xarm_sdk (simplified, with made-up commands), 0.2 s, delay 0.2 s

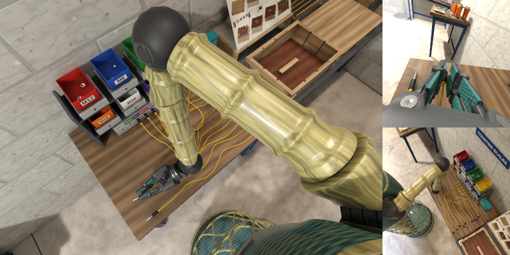R 527 89 93, 28 85 -44, 95 -32 0, 12. Camera 306 33 984, 29 -28 -92, -72 -70 -2
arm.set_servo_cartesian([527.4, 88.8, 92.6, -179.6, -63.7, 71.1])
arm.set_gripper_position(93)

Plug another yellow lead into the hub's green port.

arm.set_servo_cartesian([570.4, 60.7, 105.8, -179.4, -63.6, 54.4])
arm.set_gripper_position(0)
